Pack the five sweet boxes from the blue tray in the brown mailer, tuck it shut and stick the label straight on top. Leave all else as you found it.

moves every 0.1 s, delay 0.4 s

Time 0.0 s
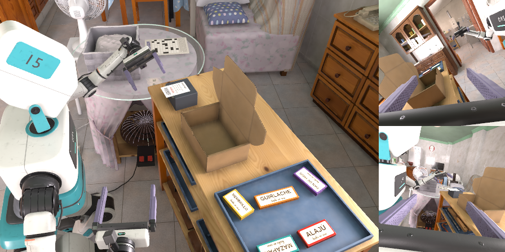C545 R458702383495507600600498505128e408749308 L459708520539507408415540467128e377747557

hold
B499500496
B498500486
B495500473
R500500499 L501500499 B493500460
B491500448
B489501439
R499500499 B488501433
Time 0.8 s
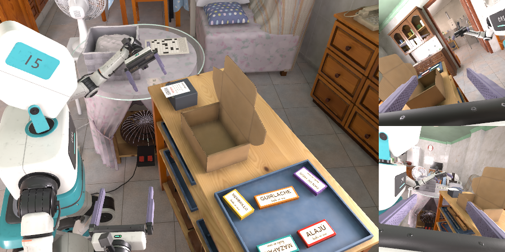C545 R456702380498507600600498502128e405749307 L461708517536507407414540469128e379747557

B487501429
L500500499 B487501427
B487501429
L500500500500500500500 B488501433
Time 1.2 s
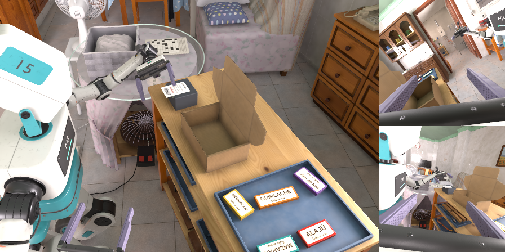C545 R443702365515507599599498486128e382749301 L471708499520507402410540484128e395747552

B489500439
B491500448
B493500460
R501500501 B495501472
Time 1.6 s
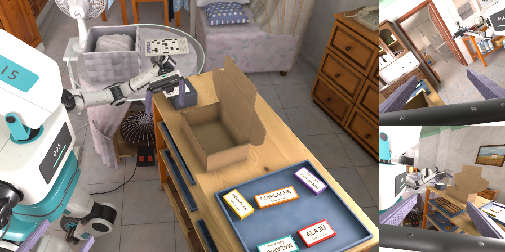C545 R421702348536507593593498464128e348749300 L478708473498507400409540505128e416747542

L500500502 B497500485
R501500501 B501500498
B507500512
B513500524
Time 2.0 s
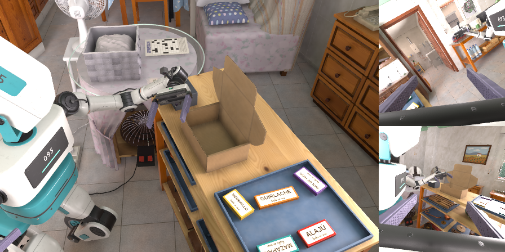C545 R405702340550507587587498450128e323749304 L480708455483507402410540518128e430746531

R502500500 L501501501 B519501535
B525501545
R501500501 B531501554
L501500501 B535502562
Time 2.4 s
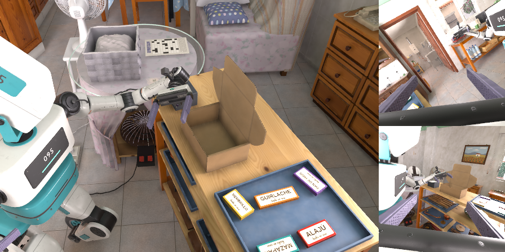C545 R407702341549507587587498451128e322749304 L481708456484507402410540517128e431746530

L500500501 B538503569
R501500501 B540503573
L500500500500499500500 B541503575
L500500500 B541503575
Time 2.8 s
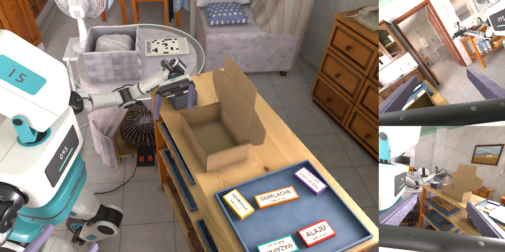C545 R431702347535507593594498465128e350749298 L487708472499507400409540504128e427747538

B540503573
R500500500500500500500 B538502570
B535502564
B531502557
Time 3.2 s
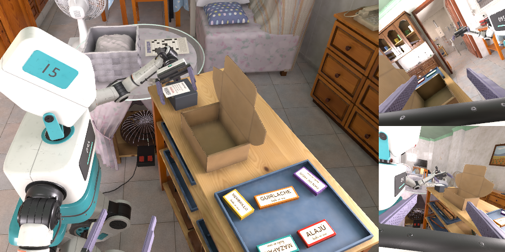C545 R466702364513507599599498487128e396749298 L491708499523507403410540482128e418747548

L500500499500501500500 B526501548
B521501537
R499500499 B515500526
B508500514
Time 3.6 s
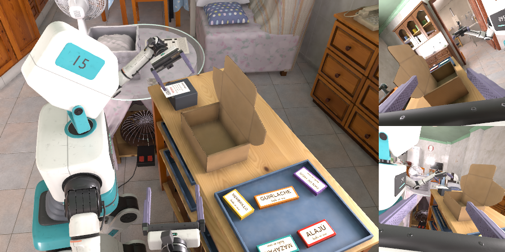C545 R493702386492507599600498509128e440748307 L490708523543507410416540464128e407747556

R499500498 L501499499
hold
L500500500
hold
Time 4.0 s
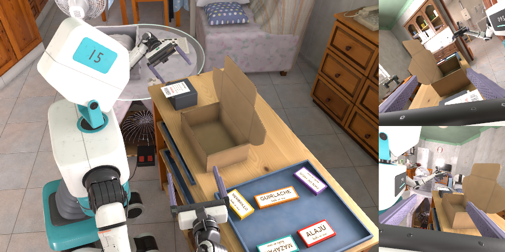C545 R505702399481507598598498519128e463748316 L487708535551507414420540456128e401747560

hold
hold
R509502502500503500460
R521503504500506500460
R535505507499510501460
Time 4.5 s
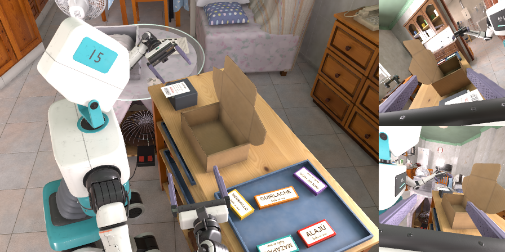C545 R504702398481507598598498519128e464749317 L487708534551507414420540456128e401747560

R547507510499514501500
R553509511499517500460
R557509511499518500471e505489496
R558509511499519501500e506485495
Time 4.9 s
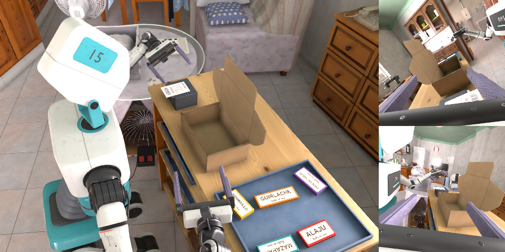C545 R511703400488507599599498513128e465748317 L487708534551507414420540456128e401746560

R558509510499519501500e508484495
R558509510500518500500e511481496
R557509510500518500500
R553508509499518501500
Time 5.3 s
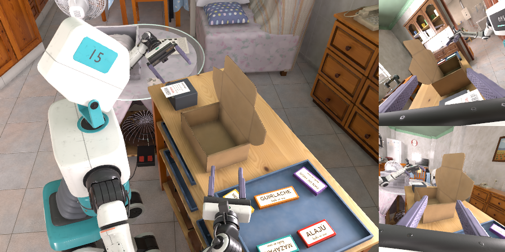C545 R535707405512509599599499488073e468744316 L487708534551507414420540456128e401746560

R550508508499517501500
R546507507500515500500e516478502
R541506505500513500500e518489507
R538506504500513501500e519495510
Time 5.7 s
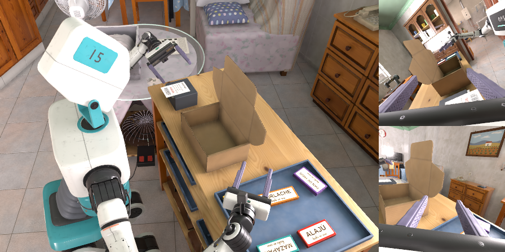C545 R559711410537510592593500463073e473735314 L487708534551507414420540456128e401746560

R541507505499514501500
R547508507499515501500
R547508507499516502500e527504522
R541510506497516504500e526502523
